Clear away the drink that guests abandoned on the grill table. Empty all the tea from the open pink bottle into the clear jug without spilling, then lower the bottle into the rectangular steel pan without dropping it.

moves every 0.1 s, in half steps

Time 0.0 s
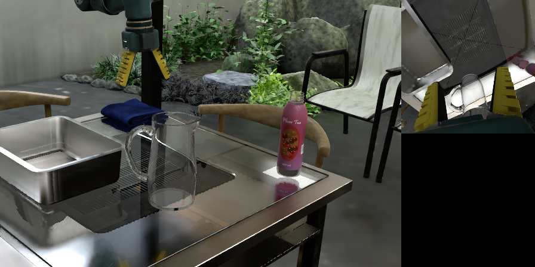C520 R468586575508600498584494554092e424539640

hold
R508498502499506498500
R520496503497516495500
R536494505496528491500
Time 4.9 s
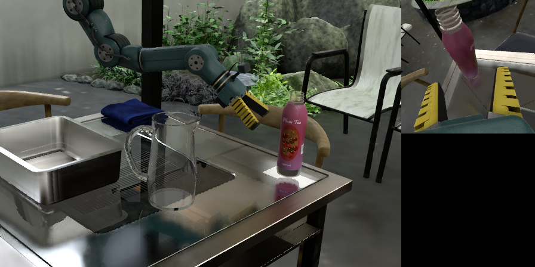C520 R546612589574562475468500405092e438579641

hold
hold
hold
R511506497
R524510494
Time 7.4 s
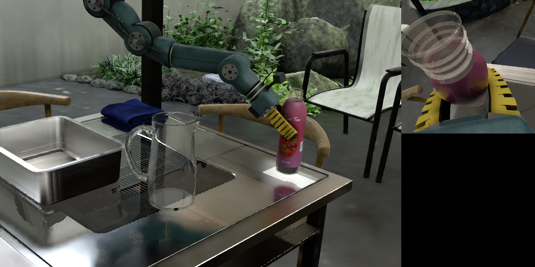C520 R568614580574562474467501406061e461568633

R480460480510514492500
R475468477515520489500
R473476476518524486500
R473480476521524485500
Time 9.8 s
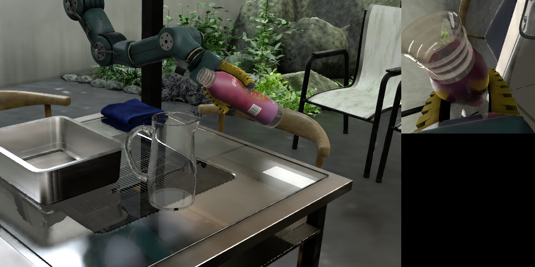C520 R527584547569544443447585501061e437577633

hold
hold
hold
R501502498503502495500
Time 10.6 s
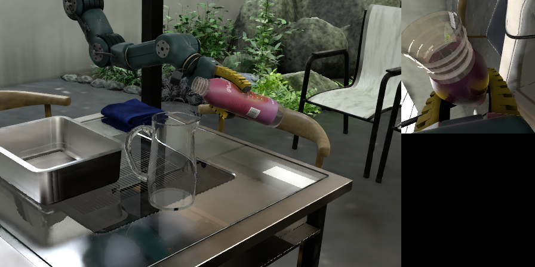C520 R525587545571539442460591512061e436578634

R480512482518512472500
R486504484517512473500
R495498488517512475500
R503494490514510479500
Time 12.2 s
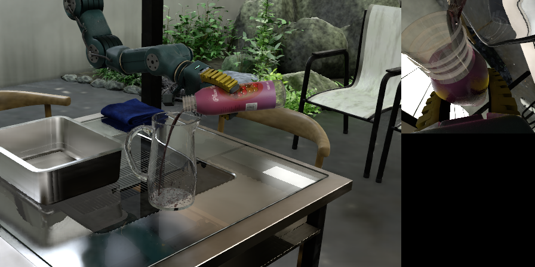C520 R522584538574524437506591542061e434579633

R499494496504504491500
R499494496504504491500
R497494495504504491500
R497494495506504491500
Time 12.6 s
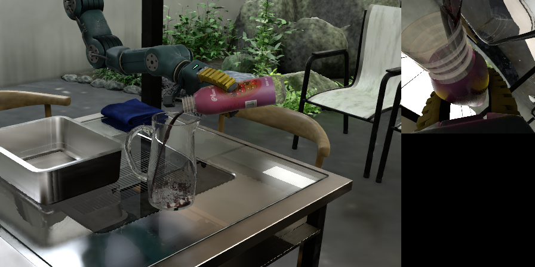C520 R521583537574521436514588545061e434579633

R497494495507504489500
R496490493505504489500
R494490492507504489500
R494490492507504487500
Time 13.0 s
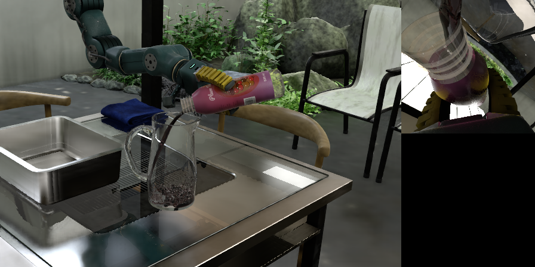C520 R521581535573518435523584549061e434579633

R492490492508504484500
R488486491511506480500
R485484488514508479500
R483480485512508476500
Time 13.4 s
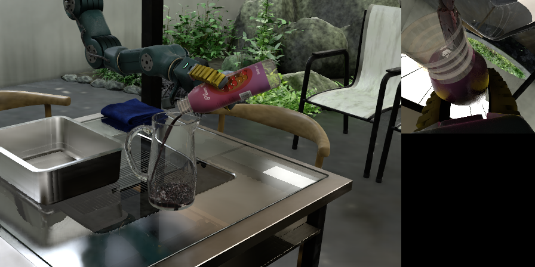C520 R518578533573513432537575555061e433579633

R481480487513508472500
R480482489513508472500
R482484489510506476500
R488488491509504482500
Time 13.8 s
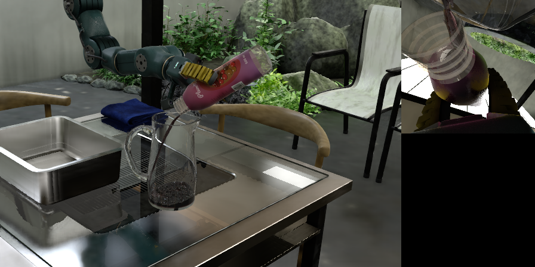C520 R514574530571505430554561559061e432580633

R491492494505502487500
hold
hold
hold
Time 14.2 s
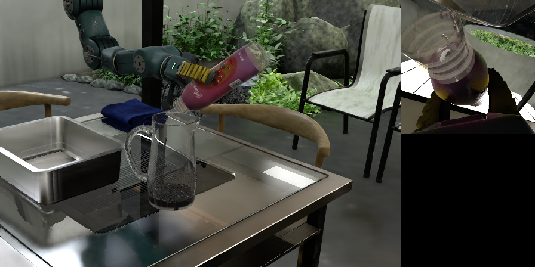C520 R513573530571504429556558559061e431580633

R500500500502500501500
hold
hold
hold
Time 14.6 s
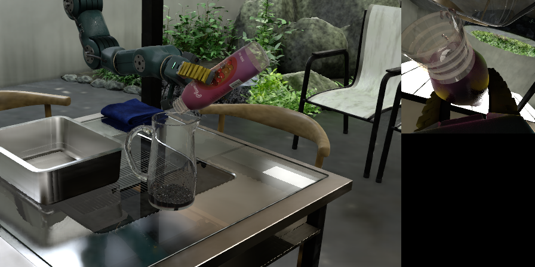C520 R513573530571504429556557560061e431580633

hold
hold
hold
hold
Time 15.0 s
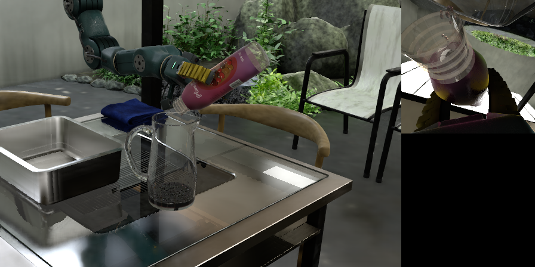C520 R513573530571504429556557560061e431580633

hold
R501500502496500507500
R501498504490498514500
R502498509486496523500
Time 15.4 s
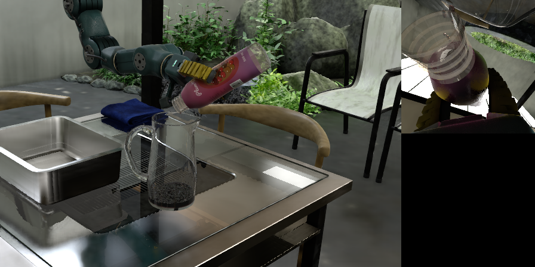C520 R513573531571506430551564557061e431580633

R500498515479496532500
R498496524475494541500
R492496531471490546500
R483494535471488548500
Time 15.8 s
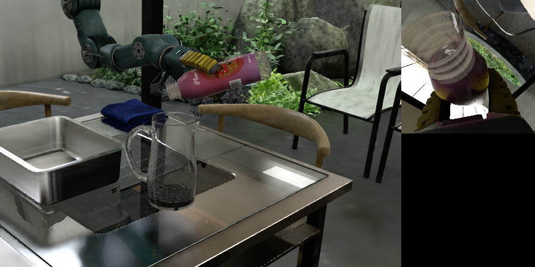C520 R512572536572515432523587544061e430580636

R475496539471488548500
R465496540469488548500
R456496542469486548500
R446498542470486550500
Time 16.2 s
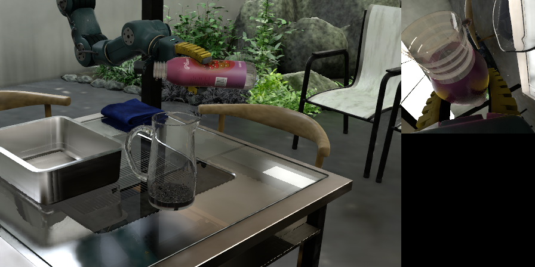C520 R503571546571526434485596522061e423580642

R436500541470488550500
R424502538471488548500
R414504537471488548500
R407508533472488551500
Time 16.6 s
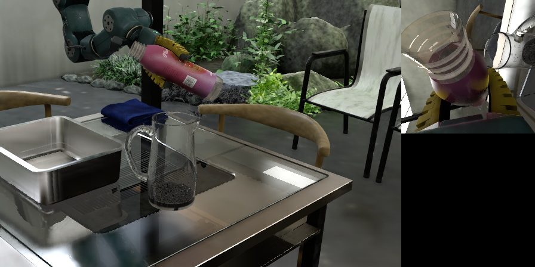C520 R486572554565537433449586498061e414579651

R399514530474490551500
R393518522474492551500
R386526516476494554500
R384534509479496557500
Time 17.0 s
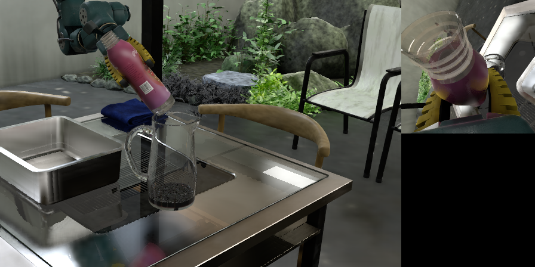C520 R462576559552548429420557480061e405577663

R384542503483498558500
R388550495485496556500
R391560490490496555500
R399574484493498552500
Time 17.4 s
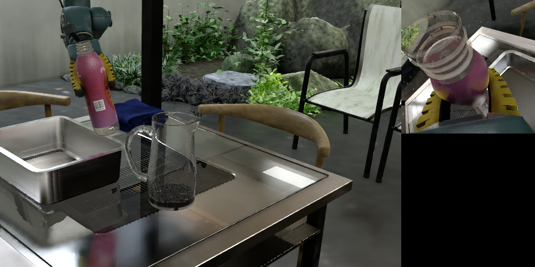C520 R438588558533558426406517472061e406575672

R408584480497500545500
R427586479499506529500
R445586480501512513500
R464576487499512504500
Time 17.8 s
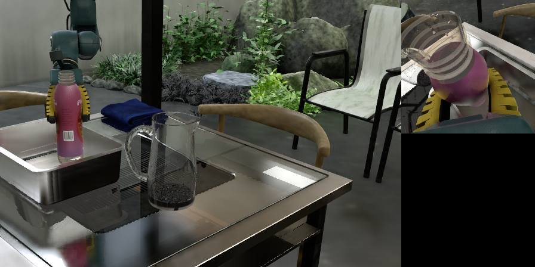C520 R423606554519563424403500476061e410577673

R478562490500508500500
R489546495
R495532497500504500500
R498524499
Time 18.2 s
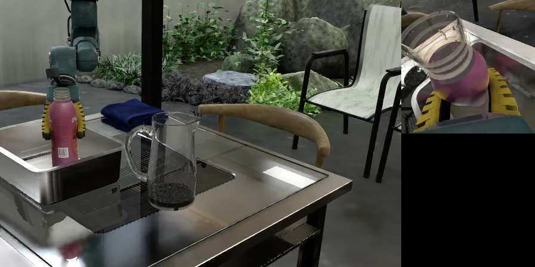C520 R421615553516563424402500479061e411578672

R498518499
hold
R500504500
hold
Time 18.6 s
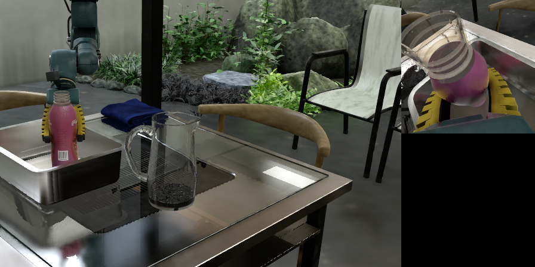C520 R421617553516562424402500479061e411578672

hold
hold
hold
hold
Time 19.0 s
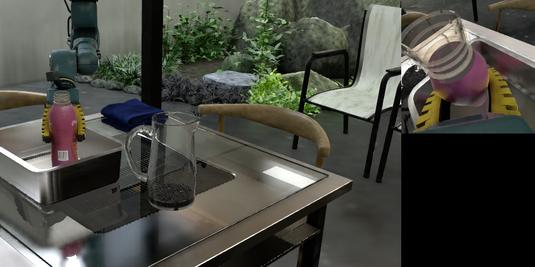C520 R421617553516562424402500479061e411578672

hold
hold
hold
hold
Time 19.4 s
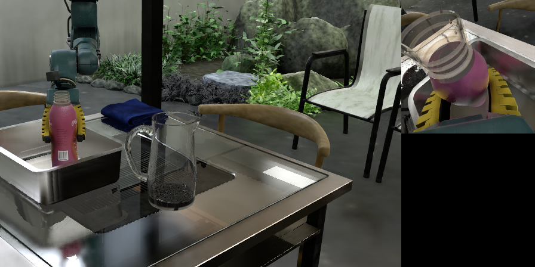C520 R421617553516562424402500479061e411578672

hold
R500504500500500500529
hold
hold
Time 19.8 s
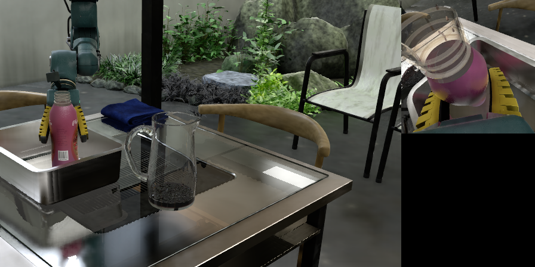C520 R421617553516563424402500479081e411578672

R500500500
hold
hold
hold
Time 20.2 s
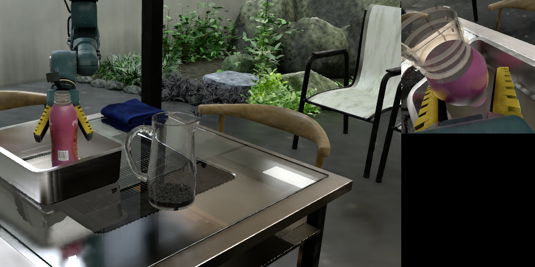C520 R421617553516562424402500479092e411578672

hold
R499498502
R497490510
R494478521
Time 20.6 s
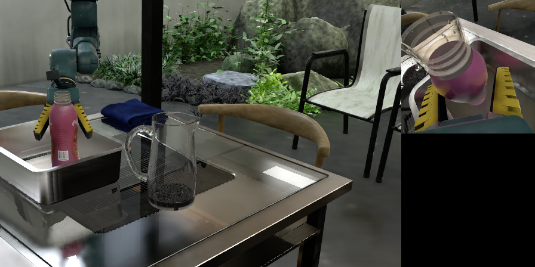C520 R421615555516562424402500479092e411578673

R494458531
R492438537
R493418535
R494402530
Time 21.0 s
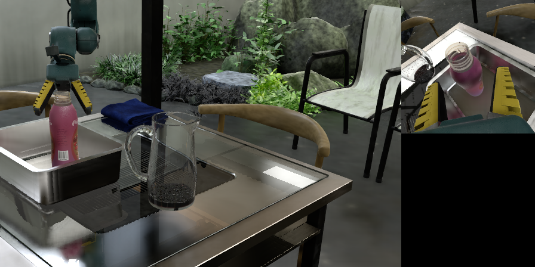C520 R419600563516562424402500479092e409574681

R496396522
R496396515
R497402510e508502477
R498412508e508508469
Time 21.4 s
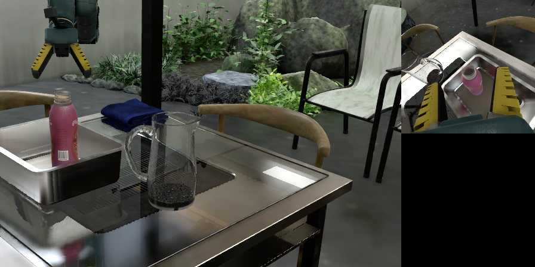C520 R418578566516562424402500479092e409572680

R499434504
R499454502
R500476500
R500492500
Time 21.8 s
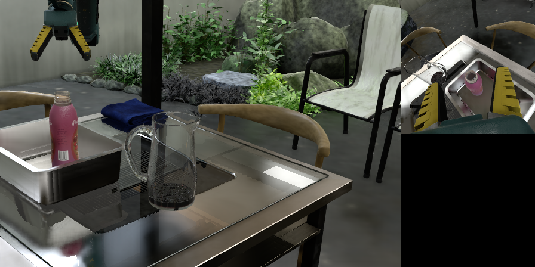C520 R418570567516563424402500479092e411572675

hold
hold
hold
hold
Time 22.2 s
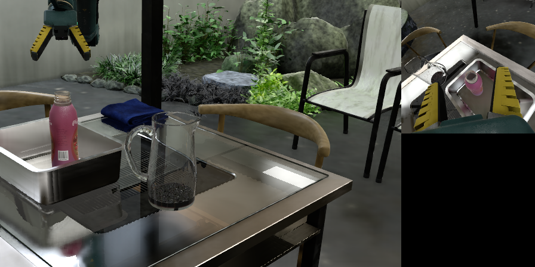C520 R418570567516562424402500479092e411572675

hold
hold
hold
hold
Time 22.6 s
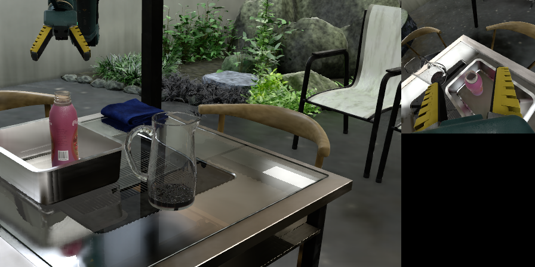C520 R418570567516562424402500479092e411572675

hold
hold
hold
hold
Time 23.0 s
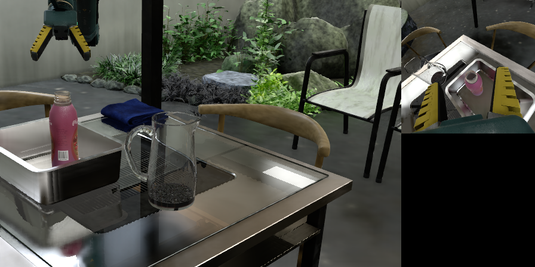C520 R418570567516562424402500479092e411572675

hold
hold
hold
hold
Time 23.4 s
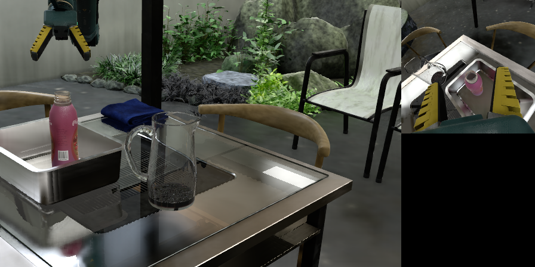C520 R418570567516562424402500479092e411572675

hold
hold
hold
hold
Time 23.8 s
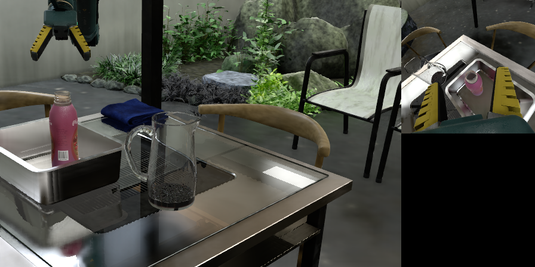C520 R418570567516562424402500479092e411572675

done
